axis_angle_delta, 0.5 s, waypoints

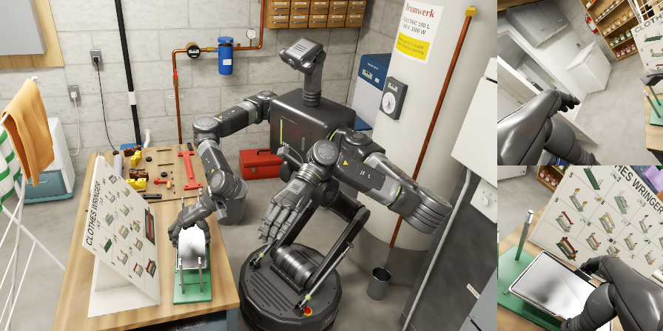R 587 68 85, 2 0 -100, 85 -53 2, 85, tips 15 -3 124, 24 96 126, 6 97 125, -10 43 56, -22 42 51. L 496 331 273, 34 7 -94, -92 -18 -34, 96, tips 15 12 123, 21 -106 124, 4 -106 125, -13 -107 122, -28 -104 102. Base. Camera 982 790 881, -55 -64 -54, -77 63 3

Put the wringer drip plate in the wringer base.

right position: -0.1 0.0 -2.3; rotation: 0.25 -0.86 -0.44 1.1; gripper: 7.0; thumb: 0.1 2.4 0.1; index: -0.1 -1.5 0.1; middle: 0.0 -1.1 0.0; ring: 0.0 -0.1 0.0; little: 0.0 0.0 0.0
left position: 0.0 0.0 0.0
base: 0.0 0.0 0.0
